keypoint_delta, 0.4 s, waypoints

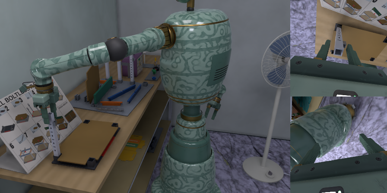R 449 967 1704, -35 87 -35, 61 49 62, 110. L -398 540 967, 0 100 0, 24 0 97, 46. Base. Camera 1566, -1 42 91, 100 2 0

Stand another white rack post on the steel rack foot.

R500500500 L500470500 B500500500
